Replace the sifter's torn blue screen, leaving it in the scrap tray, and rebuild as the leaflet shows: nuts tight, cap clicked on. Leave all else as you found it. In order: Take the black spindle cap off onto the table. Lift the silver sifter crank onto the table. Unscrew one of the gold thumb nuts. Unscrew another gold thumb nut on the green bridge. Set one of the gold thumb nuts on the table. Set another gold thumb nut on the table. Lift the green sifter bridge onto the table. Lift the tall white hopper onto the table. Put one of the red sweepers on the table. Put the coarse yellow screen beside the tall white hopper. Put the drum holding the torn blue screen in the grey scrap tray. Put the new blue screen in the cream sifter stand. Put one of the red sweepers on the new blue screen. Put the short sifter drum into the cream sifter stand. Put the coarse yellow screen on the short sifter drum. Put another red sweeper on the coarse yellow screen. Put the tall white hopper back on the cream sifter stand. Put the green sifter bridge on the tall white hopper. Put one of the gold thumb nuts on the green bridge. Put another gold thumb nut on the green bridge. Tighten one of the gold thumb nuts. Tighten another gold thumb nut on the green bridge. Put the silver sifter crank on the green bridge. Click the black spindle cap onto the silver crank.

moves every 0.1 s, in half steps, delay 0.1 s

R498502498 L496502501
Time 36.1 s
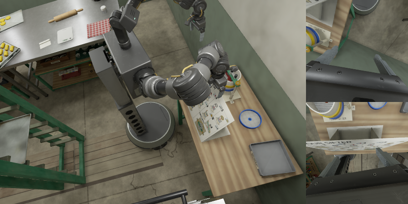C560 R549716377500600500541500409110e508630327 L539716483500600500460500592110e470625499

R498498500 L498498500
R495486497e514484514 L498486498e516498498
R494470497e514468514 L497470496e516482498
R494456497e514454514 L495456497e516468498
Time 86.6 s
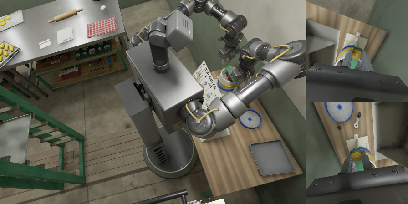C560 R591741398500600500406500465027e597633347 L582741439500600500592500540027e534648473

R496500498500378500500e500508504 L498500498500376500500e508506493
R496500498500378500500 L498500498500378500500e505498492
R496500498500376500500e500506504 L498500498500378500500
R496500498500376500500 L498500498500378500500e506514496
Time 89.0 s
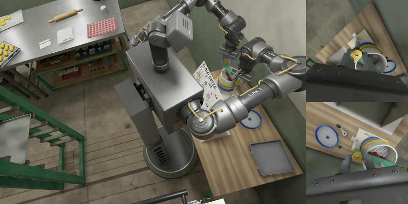C560 R591741398500600500433500574036e603647342 L582741439500600500571500430036e535637467

R496500500500622500500 L496502498500624500500e506508496
R496500498500624500500e498504506 L496502498500624500500e506516498
R498500498500624500500 L498500500500622500500e506510496
R498502498500622500500e498506506 L498500498500622500500e506512498
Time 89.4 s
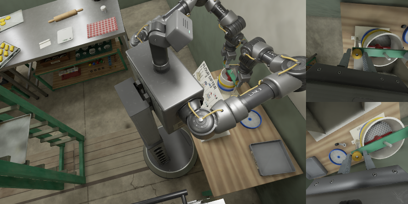C560 R591741398500600500510500599036e603647342 L582741439500600500496500400036e535636466

R496502500500622500500e497502508 L496502500500622500500
R496500498500622500500 L496502498500622500500e506510496
R496500498500622500500e498506506 L496500500500622500500e506514498
R496500498500622500500e498506506 L496500498500622500500
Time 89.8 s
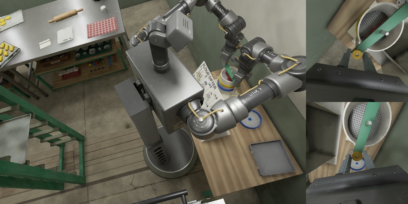C560 R591741398500600501580500560036e603647342 L582741439500600500423500436036e535636466

R498502498500622500500e499504508 L496500500500622500500e506506494
R498500498500622500500e496502506 L496502498500622500500e506508496
R496500498500614500500 L496502498500616500500
R496500500500576500500 L498502500500578500500
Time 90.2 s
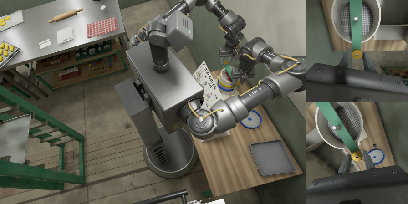C560 R591741398500600500598500482036e603647342 L582741439500600500401500512036e535636467

R496502498500534500500 L498500500
L498500498500506500500
hold
hold
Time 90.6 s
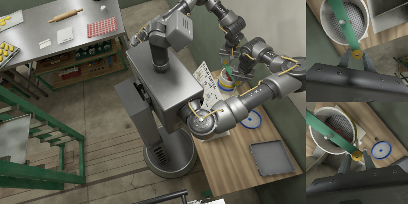C560 R591741398500600500591500459036e604648342 L582741439500600500407500536036e535635465

hold
R496500500500500500464 L496502498500500500464
hold
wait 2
R496500498500492500500 L498502498500492500500
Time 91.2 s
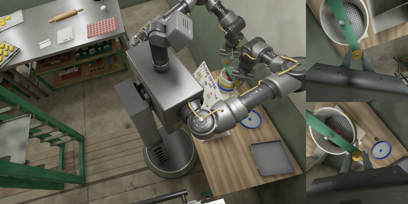C560 R591741398500600500591500459029e604648342 L582741439500600500407500536028e535635465

R496500498500454500500e495492508 L498500498500454500500
R496500498500412500500 L498500498500410500500
R496500498500386500500e491478511 L498500500500384498500
R496500498500378500500 L496500500500378498500
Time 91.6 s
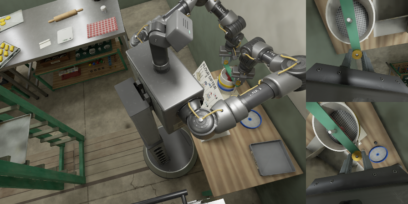C560 R591741398500600500599500486028e603646343 L582741439500600500400500509027e535637466

R496500498500376500500 L496500500500376498500
R496500498500376500500e487478515 L496500500500376498500
R496500498500378500500 L496500500500376500500
R496500498500378500500 L496500500500378500500
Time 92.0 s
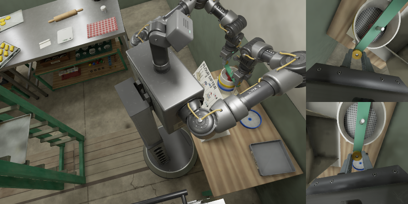C560 R591741398500600501577500564028e601641344 L582741439500600500427500432027e535643470

R496500498500378498500 L496500498500378500500
R496500498500378498500e485482519 L496500498500378500500e504526500
R496500498500378498500 L496500498500378500500e506508494
R496500498500378500500 L496500498500378500500
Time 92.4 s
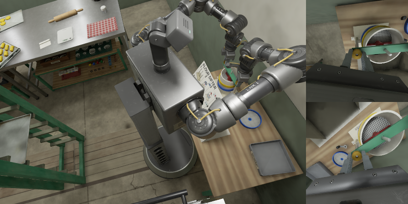C560 R591741398500600500505500600028e599636346 L582741439500600500500500400027e535648473

R496500498500378500500e495502510 L496500498500378500500e507504491
R496500498500376500500 L496500498500376500500
R496500498500378500500e502510504 L496500498500378500500e507498489
R496500498500378498500 L496500498500378500500
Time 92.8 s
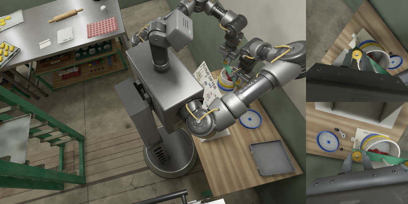C560 R591741398500600500430500571028e597633347 L582741439500600500574500433027e534648473

R496500498500378500500e504514502 L496500498500378500500e507498487
R496500498500378500500 L496500498500378500500
R496500498500378500500e502510504 L496500498500378500500e507504489
R496500498500376500500e500506506 L498500498500376500500e506506494
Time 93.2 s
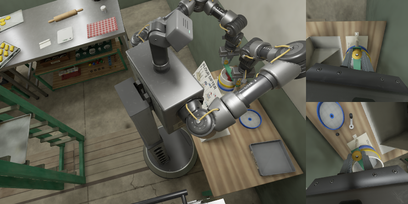C560 R591740398500600500400500497028e597633347 L582741439500600500600500509027e534648473

R496500498500378500500 L498500498500376500500e507500489
R496500498500378500500e500508504 L498500498500378500500e506506494
R496500498500378500500 L498500498500378500500e505502492
R496500498500376500500e504514500 L498500498500378500500e508504493
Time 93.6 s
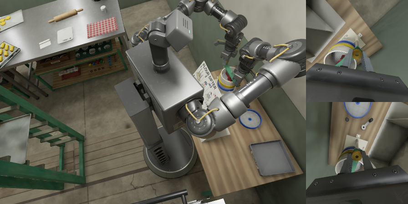C560 R591740398500600500435500424028e597632348 L582741439500600500561500580027e535647473

R496500498500376500500 L498500498500376500500
R496500498500386500510 L498500498500384500510
R496500498500424500508 L498500498500422498509
R496500498500466500500
